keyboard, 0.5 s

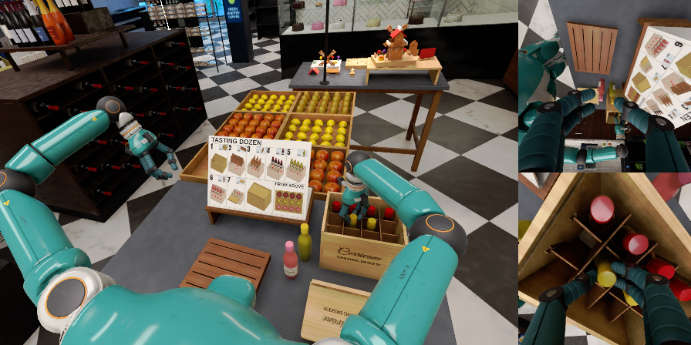R 242 708 615, 3 100 1, 89 -3 46, 17, tips 0 -16 145, 12 17 146, -12 18 146. L -336 474 658, 47 87 -14, 31 -1 95, 26, tips 0 22 146, 12 -21 147, -12 -21 147. Base. Camera 902, -7 61 79, 99 11 0

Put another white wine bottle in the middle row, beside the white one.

R> f2 x15
